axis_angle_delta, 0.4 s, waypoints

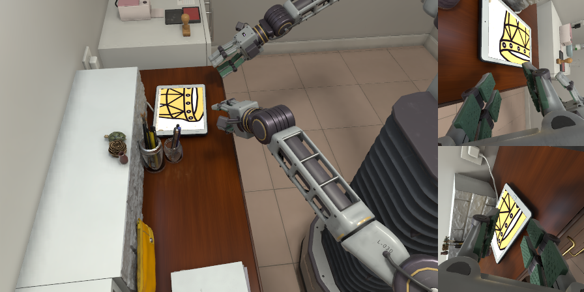R 599 -484 839, 83 20 -52, -50 -12 -86, 46. L 611 -249 840, 35 -74 -57, 24 -51 82, 46. Camera 707 398 1480, -8 -64 -77, -99 11 1

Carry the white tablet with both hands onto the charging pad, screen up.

done
